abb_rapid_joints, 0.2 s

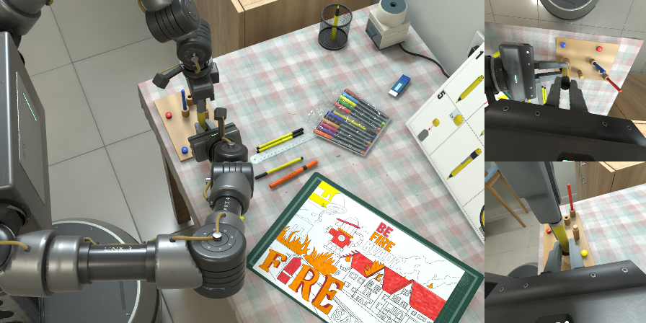R joints 90 16 -115 96 -8 17 77, 483 108 831, -16 85 -50, 98 19 0, 15. L joints 132 9 -132 111 -45 27 -168, 482 117 913, 0 0 -100, -7 100 0, 17. Torso joints 601. Base. Camera 398 -760 2107, 10 51 -86, 98 -20 0
T_ROB_R: MoveAbsJ [90.4,15.6,-115.0,95.8,-7.6,17.1,77.1], vmax, fine, tool0;
T_ROB_R: g_MoveTo 14.9;
T_ROB_L: MoveAbsJ [131.6,9.5,-131.8,111.4,-44.9,27.1,-168.3], vmax, fine, tool0;
T_ROB_L: g_MoveTo 16.7;
Set_torso [601.2];
Set_base [0.0,0.0,0.0];

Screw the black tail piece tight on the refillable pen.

T_ROB_R: MoveAbsJ [90.4,15.5,-115.1,95.4,-7.6,17.8,76.8], vmax, fine, tool0;
T_ROB_R: g_MoveTo 0.0;
T_ROB_L: MoveAbsJ [131.6,9.4,-131.8,111.3,-44.8,27.2,-168.8], vmax, fine, tool0;
T_ROB_L: g_MoveTo 0.0;
